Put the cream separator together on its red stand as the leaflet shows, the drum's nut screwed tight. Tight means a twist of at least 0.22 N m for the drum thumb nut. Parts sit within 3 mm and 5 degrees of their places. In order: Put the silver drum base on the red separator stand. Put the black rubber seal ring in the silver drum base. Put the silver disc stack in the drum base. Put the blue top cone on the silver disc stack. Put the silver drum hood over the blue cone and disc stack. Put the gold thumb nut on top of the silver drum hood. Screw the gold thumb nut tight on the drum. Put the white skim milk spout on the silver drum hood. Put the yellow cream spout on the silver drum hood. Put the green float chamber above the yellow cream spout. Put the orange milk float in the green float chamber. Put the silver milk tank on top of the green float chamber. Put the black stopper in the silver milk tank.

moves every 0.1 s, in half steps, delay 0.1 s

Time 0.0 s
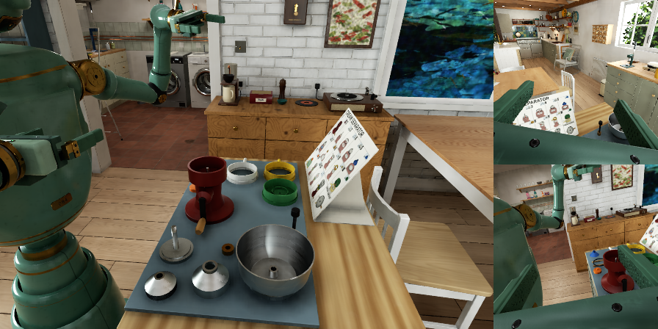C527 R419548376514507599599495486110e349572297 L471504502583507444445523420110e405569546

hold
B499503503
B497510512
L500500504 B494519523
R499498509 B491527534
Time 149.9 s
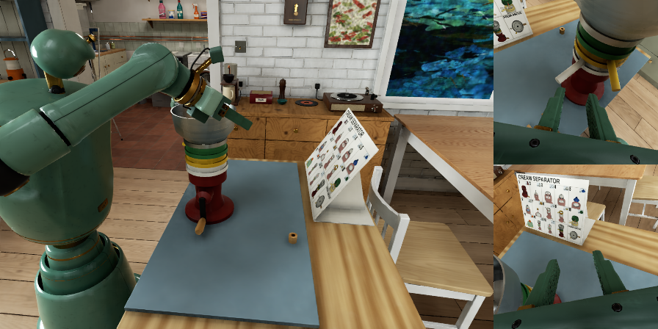C527 R498553408571559539548500412046e407547345 L457586491543560433416501446030e396559590

hold
hold
hold
hold
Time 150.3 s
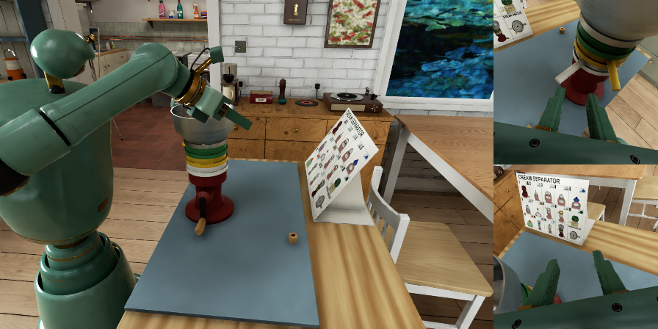C527 R498553408571559539548499412046e407547345 L457586491543560433416501446030e396559590

hold
hold
hold
hold
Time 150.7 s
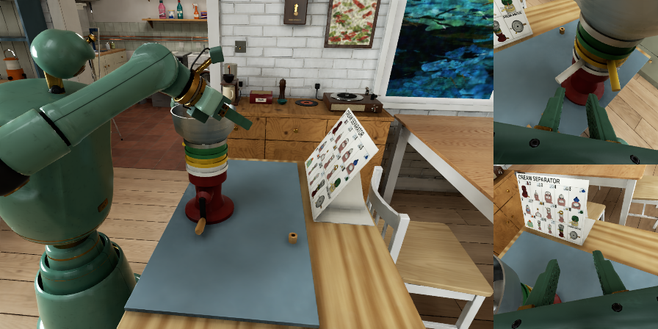C527 R498553408571559539548499412046e407547345 L457586491543560433416501446030e396559590

done
